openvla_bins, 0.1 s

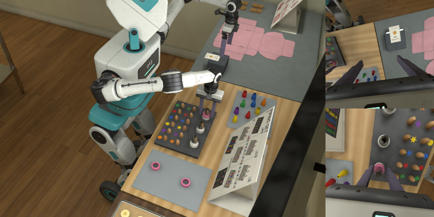R 231 25 1627, -2 70 71, -93 -28 25, 50. L 355 -340 1735, -2 70 71, 44 -63 64, 128. Base. Camera 1223, 2 -70 -71

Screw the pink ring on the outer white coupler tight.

129 128 128 129 104 104 110 128 128 128 128 128 128 255 128 128 128
